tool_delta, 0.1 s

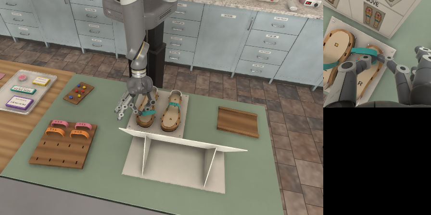R -50 751 642, 7 95 -32, -97 -1 -24, 0, tips 0 -14 175, 30 102 173, 0 8 178, -30 110 168. Base. Camera 847, 4 75 66, 100 -6 0

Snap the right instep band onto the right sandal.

R482517492505486481500t500507497i500495503m500490496r500493505 B500500500
